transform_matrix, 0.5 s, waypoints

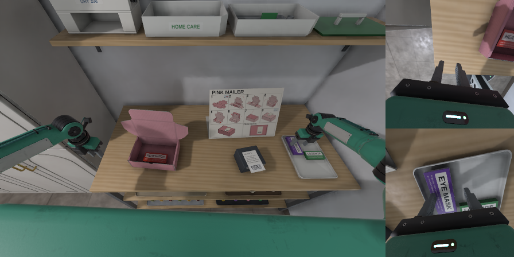R 618 -607 31, 0 1 -100, 4 -100 -1, 67. L 445 471 147, -1 0 -100, -9 -100 0, 28. Base. Head 2 52. Camera 129 4 779, 61 2 -79, 4 -100 0
right matrix: 0.999 0.043 -0.003 0.618 0.043 -0.999 0.008 -0.607 -0.003 -0.008 -1.000 0.031; gripper: 0.067
left matrix: 0.996 -0.086 -0.008 0.445 -0.086 -0.996 -0.003 0.471 -0.008 0.003 -1.000 0.147; gripper: 0.028
base: 0.000 0.000 0.000
head: 0.038 0.909

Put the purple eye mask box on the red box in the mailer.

right matrix: 0.999 0.042 -0.004 0.617 0.042 -0.999 0.000 -0.589 -0.004 0.000 -1.000 0.038; gripper: 0.064
left matrix: 0.996 -0.086 -0.008 0.445 -0.086 -0.996 -0.004 0.470 -0.008 0.004 -1.000 0.148
head: 0.039 0.908
